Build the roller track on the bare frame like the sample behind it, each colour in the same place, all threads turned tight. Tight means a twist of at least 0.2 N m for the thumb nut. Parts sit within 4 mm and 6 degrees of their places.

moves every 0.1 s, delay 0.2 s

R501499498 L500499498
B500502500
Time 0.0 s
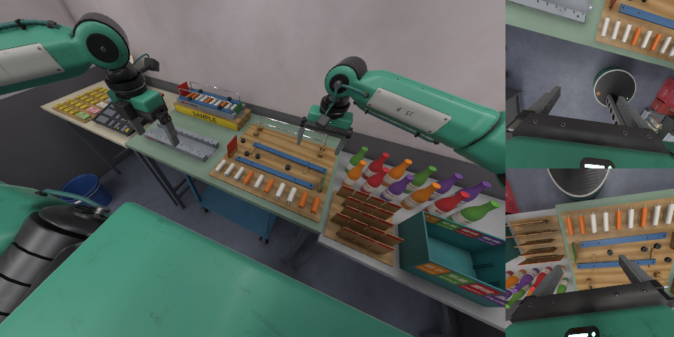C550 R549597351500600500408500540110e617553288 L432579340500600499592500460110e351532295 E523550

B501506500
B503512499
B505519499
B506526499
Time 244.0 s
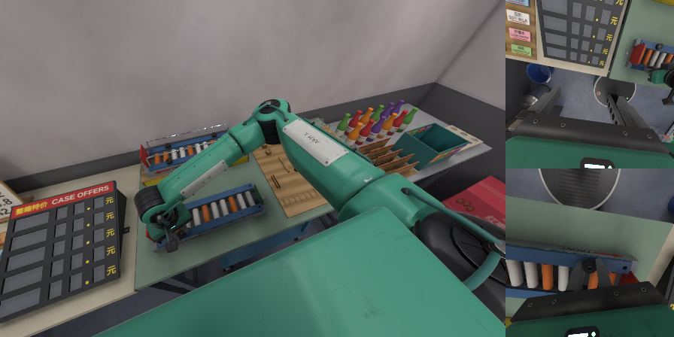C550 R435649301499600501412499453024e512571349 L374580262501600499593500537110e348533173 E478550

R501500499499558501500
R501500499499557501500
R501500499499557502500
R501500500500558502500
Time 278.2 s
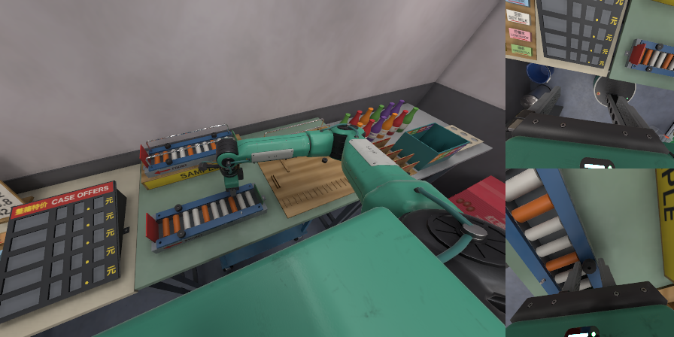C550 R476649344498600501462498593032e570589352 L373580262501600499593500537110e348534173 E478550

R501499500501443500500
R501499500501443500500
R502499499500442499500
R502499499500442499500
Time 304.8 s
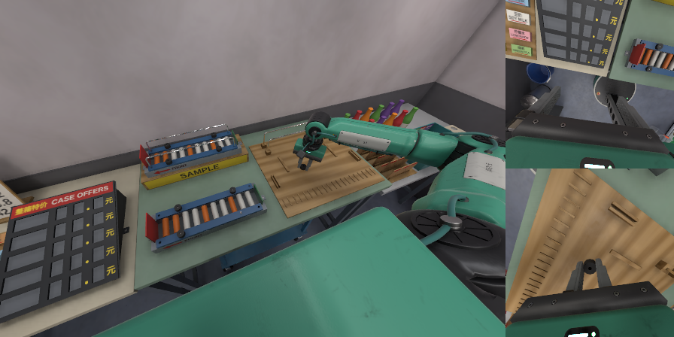C550 R548640366500600501408500539023e629576320 L373580262501600499593500537110e348534173 E478550

R477496482499481500500
R477496482500480500500
R477496482500480501500
R477497482500481500500
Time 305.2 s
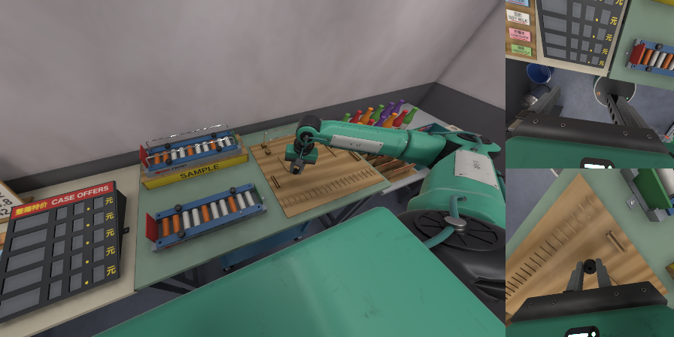C550 R538639359500600500401500512023e624579325 L373580262501600499593500537110e348534173 E478550

R477497482500481500500
R477497482500481500500
R478497482500481500500
R479498483500482500500
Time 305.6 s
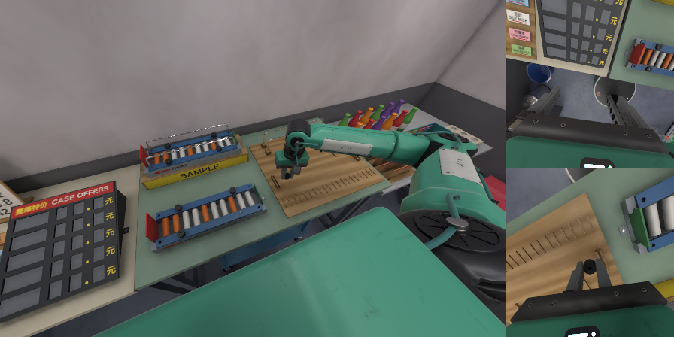C550 R529638352500600501401500483023e618582330 L373580262501600499593500537110e348534173 E478550

R481498485500484500500
R481499485500484500500
R480499484500482500500
R478499483500481500500
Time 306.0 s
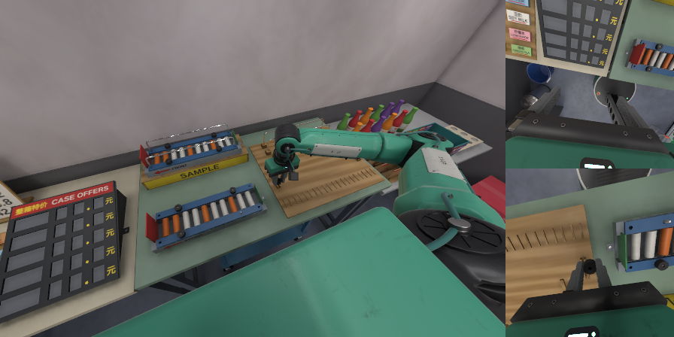C550 R520637345500600501409500459023e611586335 L373580262501600499593500537110e348534173 E478550

R477499482500481501500
R477499481500481501500
R478499482500480500500e474505513
R478500483500480500500e473503513
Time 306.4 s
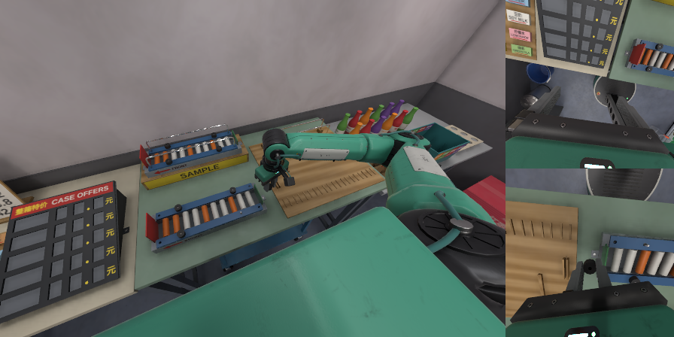C550 R510637338500600501424500435023e602589340 L373580262501600499593500537110e348534173 E478550

R477501482500481500500
R477501482500481500500
R477500482500480500500
R478501482500480500500
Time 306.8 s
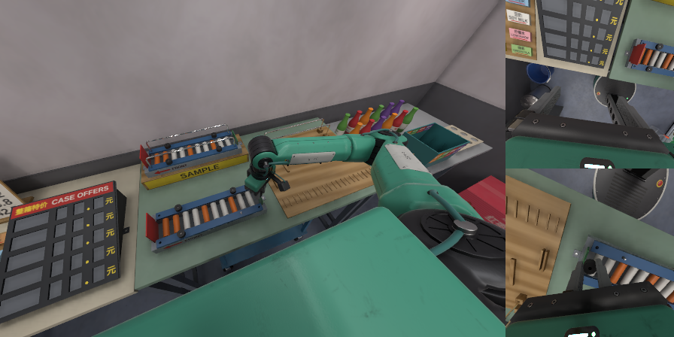C550 R500637331500600501445500416023e590591345 L373580262501600499593500537110e348534173 E478550

R478501482500481500500
R479505483500482501500
R481510484500484501500
R487514488500488500500
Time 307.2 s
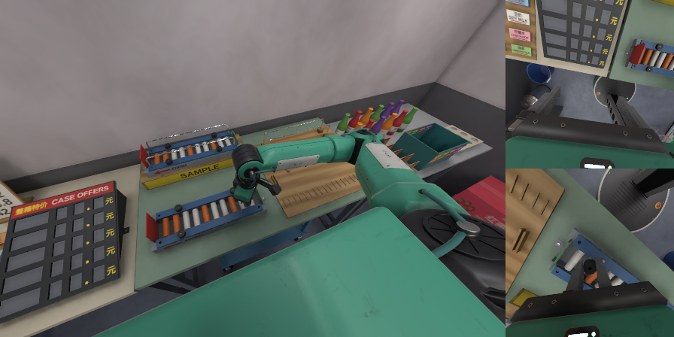C550 R490638324500600501471501404023e578593348 L373581262501600499593500537110e348534173 E478550

R494515494500494500500
R499512498
hold
hold
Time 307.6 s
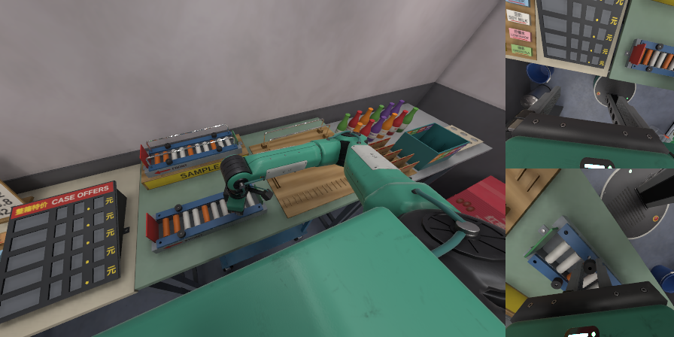C550 R485644320500600501485501401023e574596348 L373581262501600499593500537110e348534173 E478550

hold
R501499500500499500500
hold
R502499500500500500500
